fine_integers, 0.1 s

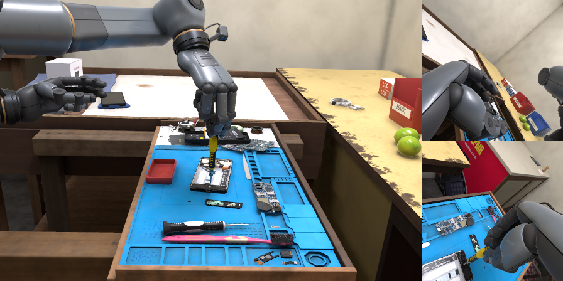R 729 -151 126, -2 -2 -100, 12 -99 2, 4, tips 16 35 123, 24 57 125, 6 54 124, -14 43 56. L 549 22 160, 89 -45 -2, -45 -89 -5, 43, tips 17 -17 124, 26 -76 125, 6 -76 125, -13 -40 67. Camera 451 -746 353, 39 85 -36, 91 -40 3
72855,-15080,12628,31179,1905,-332,356,1648,3526,12308,2434,5658,12481,560,5405,12407,-1362,4341,5598,54858,2249,15981,19895,-5261,19655,4292,1670,-1689,12354,2622,-7641,12497,560,-7620,12477,-1311,-4028,6668

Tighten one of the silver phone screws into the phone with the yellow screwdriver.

72900,-15004,12858,31172,2046,-343,0,1764,4615,11949,2435,4958,12249,560,4894,12197,-1351,4346,5590,54898,2243,15953,19902,-5261,19651,4293,1682,-1697,12356,2609,-7647,12494,560,-7644,12484,-1321,-4038,6628
